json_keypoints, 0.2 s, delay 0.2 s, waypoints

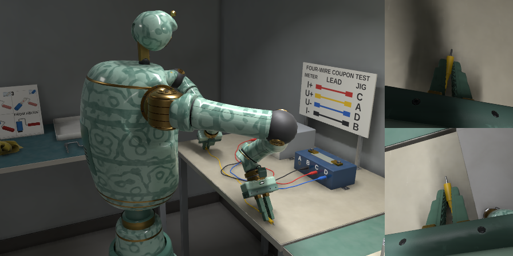R 358 -324 866, 2 -61 -80, -100 -2 0, 10. L 425 343 866, 7 61 -79, 99 -11 0, 10. Base. Camera -219 -1173 1492, 34 89 -31, 93 -36 -2
{"right": {"points": [356.3, -251.0, 961.3, 373.3, -323.3, 865.8, 343.0, -324.0, 865.7]}, "left": {"points": [417.5, 269.1, 960.1, 440.5, 341.1, 865.6, 410.4, 344.3, 865.6]}, "base": [0.0, 0.0, 0.000]}

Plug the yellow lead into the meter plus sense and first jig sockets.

{"right": {"points": [370.6, -219.3, 994.8, 398.6, -286.8, 899.1, 379.3, -291.8, 899.1]}, "left": {"points": [417.6, 261.0, 988.9, 449.6, 328.2, 894.3, 430.6, 334.4, 894.3]}, "base": [0.0, 0.1, 0.000]}
